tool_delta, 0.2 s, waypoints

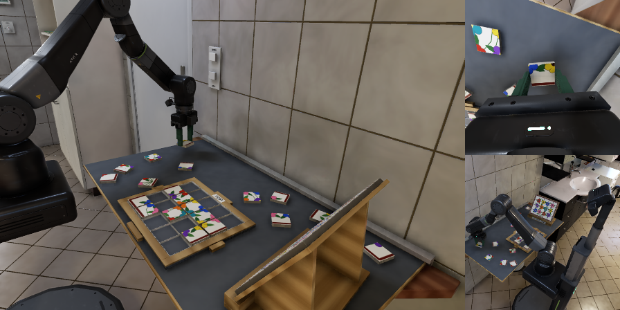R -177 428 1115, 0 100 0, 53 0 85, 51. Base. Camera 500, 2 40 92, 100 -4 0

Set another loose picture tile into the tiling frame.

R458465492500500481495 B500500500
